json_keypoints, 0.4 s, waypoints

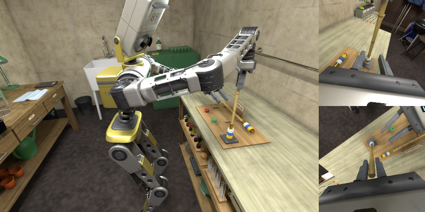R 525 -52 329, 0 0 -100, 13 99 0, 21. L 485 31 215, 38 -82 -42, -91 -42 0, 40. Base. Camera 225 -748 627, -9 87 -49, 100 6 -7
{"right": {"points": [524.8, -52.6, 448.8, 522.3, -72.8, 328.8, 527.5, -31.7, 328.9]}, "left": {"points": [439.2, 129.6, 265.3, 458.1, 18.2, 215.0, 512.3, 43.4, 215.0]}, "base": [0.0, 0.0, 0.000]}

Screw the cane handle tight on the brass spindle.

{"right": {"points": [524.6, -51.6, 448.8, 519.6, -59.9, 328.8, 530.0, -42.8, 328.9]}, "left": {"points": [439.4, 129.6, 265.5, 458.2, 18.2, 215.1, 512.3, 43.5, 214.9]}, "base": [-0.1, 0.1, 0.000]}
